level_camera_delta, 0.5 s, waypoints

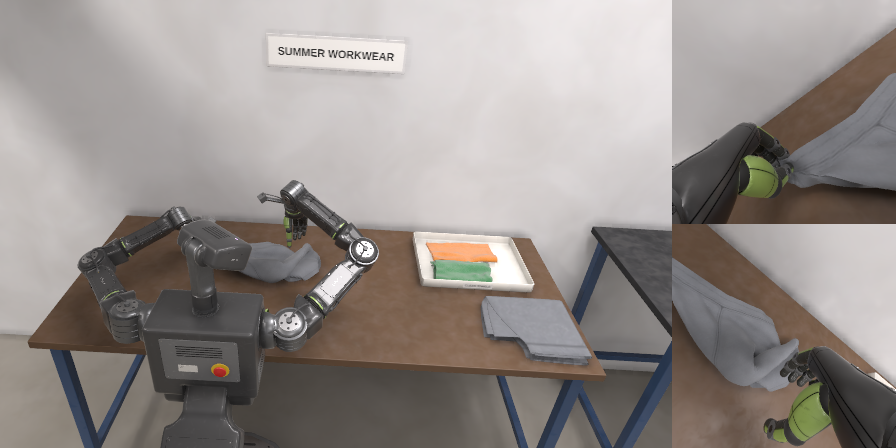R -113 949 1439, -1 97 -24, 4 24 97, 59, tips 15 10 124, 21 84 125, 4 84 125, -12 85 121, -28 87 109. L -473 1050 1567, 0 99 17, 2 17 -99, 0, tips 20 -50 120, 22 -60 127, 4 -50 123, -12 -50 121, -27 -52 110. Base. Camera 1154, 2 52 85, 100 -5 0

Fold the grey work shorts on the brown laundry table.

R500500500500500500501t500500500i500499500m500500500r500500500l500500500 L523499496500500500500t501473483i498528488m500505498r500500500l500500500 B502524500
